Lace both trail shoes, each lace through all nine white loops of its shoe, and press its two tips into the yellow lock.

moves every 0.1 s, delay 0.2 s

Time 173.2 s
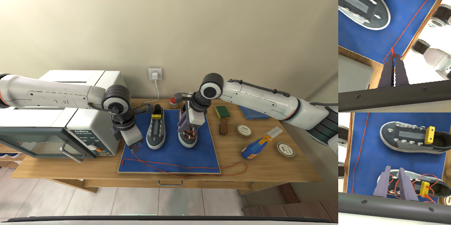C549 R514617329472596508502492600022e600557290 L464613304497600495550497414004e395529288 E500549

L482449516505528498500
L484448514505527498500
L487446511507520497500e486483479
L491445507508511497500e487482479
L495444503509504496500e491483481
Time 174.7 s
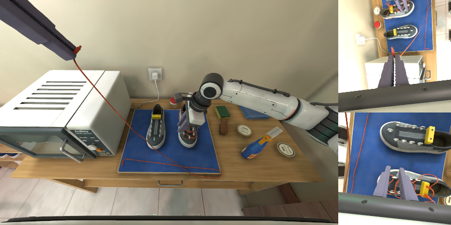C549 R514617329472596508502492600022e600557290 L452522312521589541503541409004e379504261 E500549

L498539512494500505500e500509509
L498560516490499507500e500514513
L498561515490499507500
L498560515490500507500
L499558517490500507500
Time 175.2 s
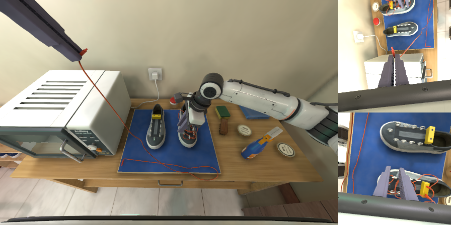C549 R514617329472596508502492600022e600557290 L451535318514593534502534406004e381505265 E500549

L500555523493500505500
L502552530e505515515
L502549534e507515515
L502547537501500500500e509516517
L503546539
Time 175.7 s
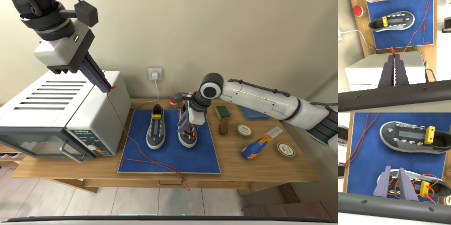C549 R514617329472596509502492600022e600557290 L451565332507597523500523403004e385514275 E500549

L504546539
L503548536
L503550529500500500500
L503553510497500499500
R497500499501500499500 L502555491493499499500
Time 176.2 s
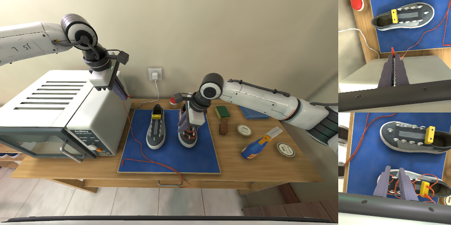C549 R514617329472596508502492600022e600557290 L452590350507597522500523403004e391522284 E500549

R481503499506496495500 L501554477491500500500e503519504
R464506499511492491500 L502552469490500500500e500517501
R457506499513491488500 L504551465489500499500
R457506499514491488500 L507548466488500498500
R462509500513492489500 L517537470482500492500
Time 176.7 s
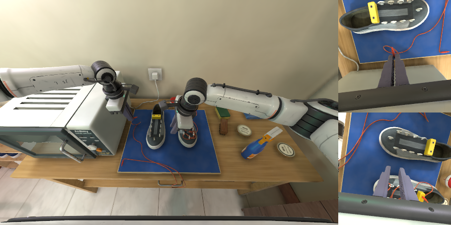C549 R501619328482596519491479597022e586557297 L454623339508600505500505400004e394537288 E500549

R467510501511493490500 L527523476478499486500
R474512501509493492500 L529514485483499488500
R482512501507495494500 L526509493491500493500
R492507500504497497500 L516504498497500497500
R498502500
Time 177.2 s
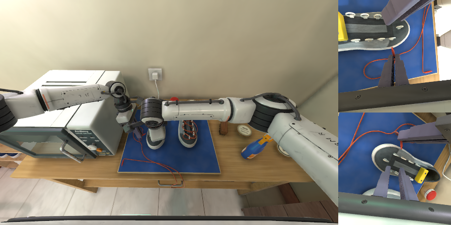C549 R485625328495593536474464590022e565557300 L466636328523594476499476403004e401548291 E500549

L500499500
L500499500500500500500
hold
hold
hold
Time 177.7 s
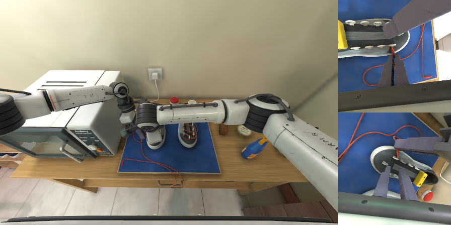C549 R484626328496593538472463588022e561557300 L468636328525594475498475403004e403549292 E500549

hold
hold
hold
hold
hold
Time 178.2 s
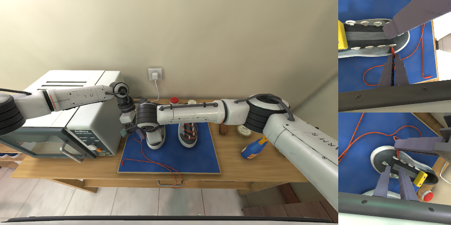C549 R484626328496593538472463588022e561557300 L468636328525594475498475403004e403549292 E500549

hold
R499502500500500500491 L502502499
R497503501 L504504498
R497503501 L505502499
R498503501 L506498500
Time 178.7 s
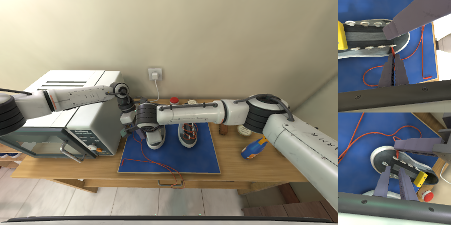C549 R483626329496593538472463588022e561558300 L469637327525594475498475403004e404550292 E500549

R498504501 L506495501500499500500
R497504501 L506495501
R497505502e497500500 L506495502
R497506502e497500500 L505496502
R497507502e497501500 L504497501
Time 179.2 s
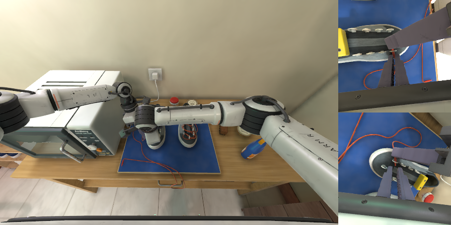C549 R482629329496593538472463588013e559558300 L472635328525594475499475403004e405549294 E500549

R497507502
R498504502
hold
hold
R500500499500500500487
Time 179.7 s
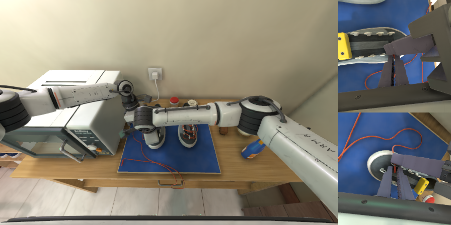C549 R480631330496593538472463588013e558559300 L473634328525594475499475403004e406549294 E500549

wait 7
L500500500500500500510
L500501500500500500507
hold
hold
L500500500
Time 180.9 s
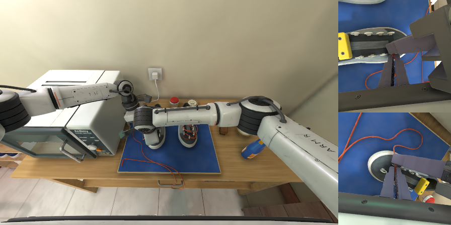C549 R480631330496593537472463588004e557559300 L473634328525594475499475403004e406549294 E500549

L500501501500500500500
L499497501
L497490502
R502497500500500499500 L496488502
R507494500500500497500
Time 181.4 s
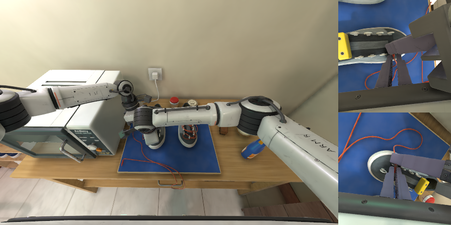C549 R480631330496593538472463588005e557559300 L473634328525594475499474403011e406548294 E500549

R509492500500500496500 L500496501500500500506
R510492500500500495500 L501491501
R510492499500500496500 L502489501501500501500e501490502
R509493500500500498500 L502491501503500502500
R508494501 L504492502506500503500
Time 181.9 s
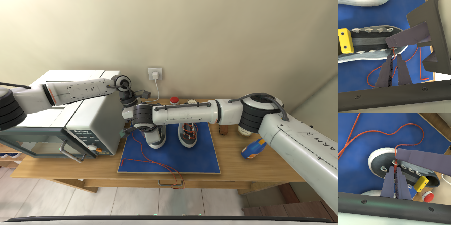C549 R484628330501593537470465588005e558557300 L472629329525594475499475403017e405546294 E500549

R507495500 L503495503508500505500
R505495500497501505500 L503496504509500504500
R501495499492504514500 L505496504510500502500
R499497500488505520500 L505496504510500501500
R500500503486505522500 L505496503509500500500
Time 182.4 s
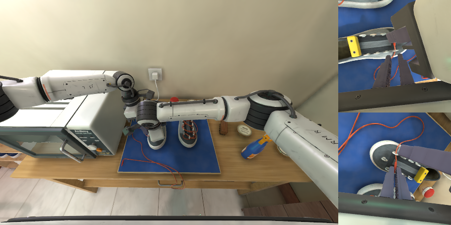C549 R488625330500593536470466589005e563555301 L474625330519597487500486401017e404541294 E500549

R501501505486505520500 L505496504509500502500
R501501505487505516500 L505496505510500506500
R501501505488505514500 L505496504510500509500
R501501506488506514500 L505496504509500509500
R500501506487506514500 L506496504509500508500
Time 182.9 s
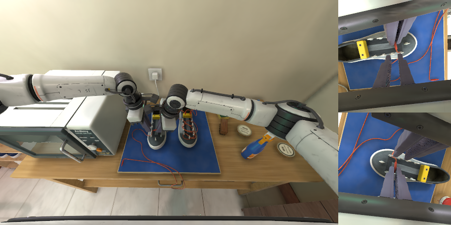C549 R488625332466593512491484598005e582563296 L477623333512599507500507400017e405536295 E500549

R500500506487506514500 L505496504509500508500
R501500504491504511500 L505499503507500506495
R501500502496502505500 L506505502503500503500
L505508502501500501500
L504506501
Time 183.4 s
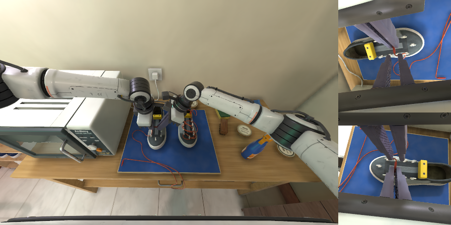C549 R489625335446584498502504600005e586568292 L480621335499598522498522402017e412533298 E500549

L502503501500500500488
hold
hold
hold
hold
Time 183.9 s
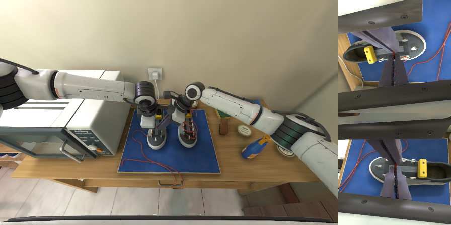C549 R489625335446584497502504600005e586569292 L482624335498597522498522403004e415534299 E500549

hold
R500499499500499500510
R500499499500499500508
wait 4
R505498500 L500502499500500502500
R513494500 L500506499500499506500
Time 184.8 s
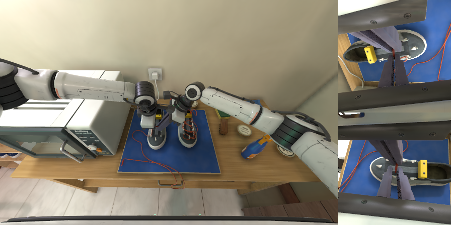C549 R489625335446584497502504600013e586569292 L481624335498597523498523403004e415534299 E500549

R518496501499500503509 L500510499500498510500
R518507501499499508500 L500513499500498513500
R516516500500498511500 L500510499500499511500
R516517501500498512500 L500504499
R512512501500499509500
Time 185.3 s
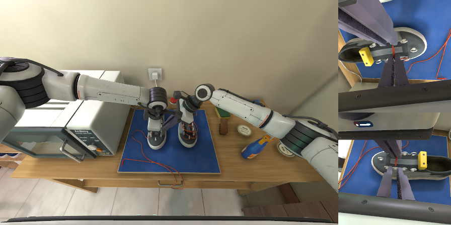C549 R497626335438578496500505600013e594572286 L481629335481596522497522402004e427536302 E500549

R505506500
R501502500500500501500
R500500500
hold
hold
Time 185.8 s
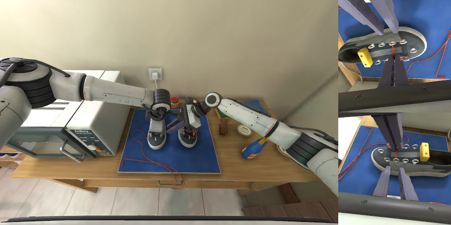C549 R500630335431572495498505600022e597576282 L481629335480595522496522403004e427536302 E500549

hold
R498501500500500500491 L502502500
R496502500 L505503501500499500500
R495502500 L506503501
R496502500 L506503500
R496502500 L506502500
R495503500 L506501500
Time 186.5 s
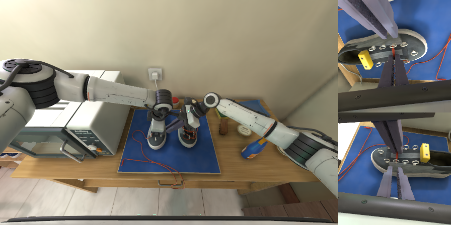C549 R499630335431572495498505600013e595576283 L483630335480595522497522402004e430537303 E500549

R495503500e497498504 L507501500
R495503500500500499500 L506501500
R496503500 L504501500
R495503499
R495504500 L500500500
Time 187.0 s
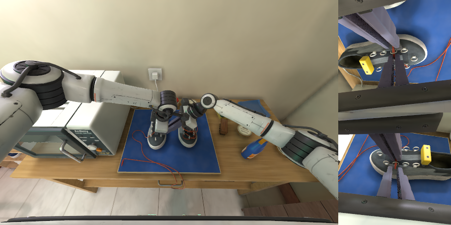C549 R496631335432573495498505600013e594575284 L486631335480595522497522402004e432538303 E500549

R495503500
R497502500
hold
hold
R500500500500500500487
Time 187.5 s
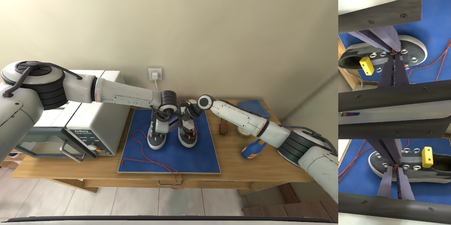C549 R494633335432573495498505600013e592576285 L487631335480595522497522402004e433538303 E500549

hold
hold
hold
hold
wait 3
L500500500500500500510
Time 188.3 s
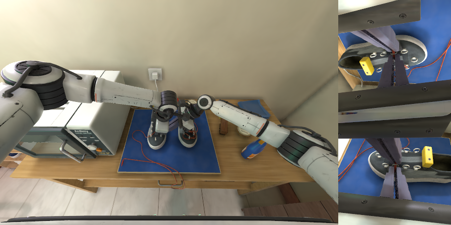C549 R494633335432573495498505600005e592576285 L487631335480595522497522402004e433538303 E500549

L500500500500500500507
hold
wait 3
L500496499
L500489498
R503500500500500498500 L500484498500500500507
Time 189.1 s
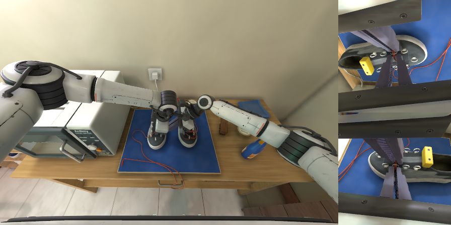C549 R494633335432573495498505600005e592576285 L487630335480595522497522402011e433538303 E500549

R509500500500500495500e501498501 L501483499e500487500
R513500500501500492500e504491504 L502487500500500498500
R515501499500500491500 L504493501500500493500
R513500500500500493500 L504498501500500489500
R511499500 L504500501500500487500
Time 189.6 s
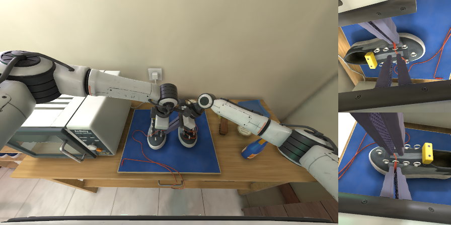C549 R498633335438579496499504600005e593573286 L487623334483596522498522403018e429533303 E500549

R508495500500499495500 L505501501500500486500
R503488500500499488500 L506501501500500486500
R498483501500500483500 L505501501500500487500
R496481502500500483500 L504500501501500487500
R497486502500500487500 L506502501501500489494
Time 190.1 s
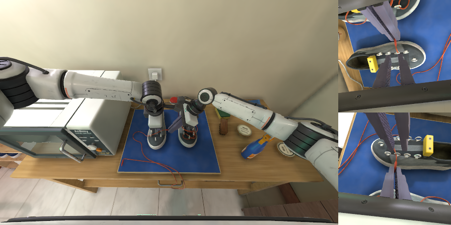C549 R502630335452588495499505600005e591566291 L490623335507597522504522403018e415536299 E500549

R499494501 L508506502
R501499500500500499500 L508507502
L505505501
L502502501
hold
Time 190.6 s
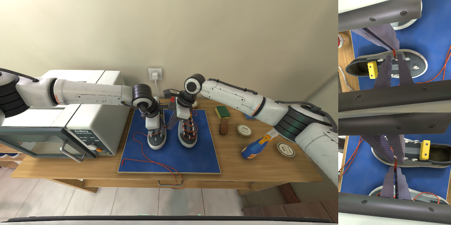C549 R501625336466594496500505600005e585562295 L493625336519595523506522403012e412539298 E500549

hold
L500500500500500500488
hold
hold
hold
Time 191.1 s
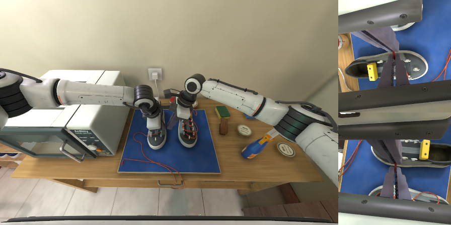C549 R501625336466594496500505600005e586562295 L494626336519595523506522403004e413540298 E500549

hold
hold
R500500500500500500510
R500500500500500500508
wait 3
R500500500
R504496500 L499499499
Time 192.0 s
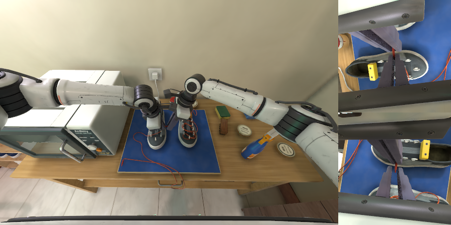C549 R501625336466594496500505600013e586562295 L494625336519595523506523403004e413540298 E500549

R511490500 L498498499
R514487499504500498509 L499485502
R511489497511499495500 L502465507
R505493496512499495500 L503451509502500500500
R501496498506500497500 L502447509505500500500
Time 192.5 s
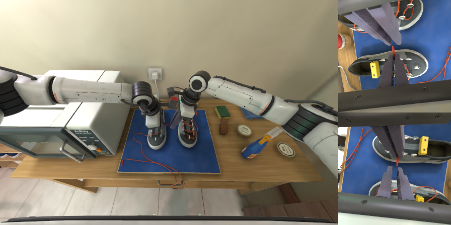C549 R506621335468595500500500600013e589560294 L494620337519595524506523403004e412538298 E500549

L500447509508500500500e497469496
R500500500 L499447509509500501500
L501447509507499501500
L504448509505499500500
L505448509504500500500
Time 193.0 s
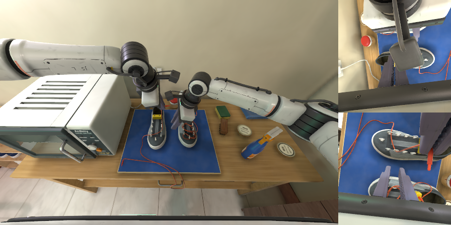C549 R506619334471595508499491600022e592559294 L494588342518591536507536407004e410520296 E500549

L505448509504500500500
L505453507504500500500
L504462506504500500500
L503474505
L501489502
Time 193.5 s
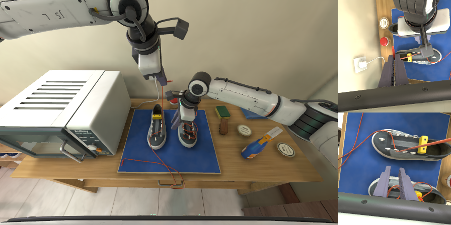C549 R506619334471595508499491600022e592559294 L497561346518588543507542410004e414509294 E500549

hold
hold
hold
hold
L500500500
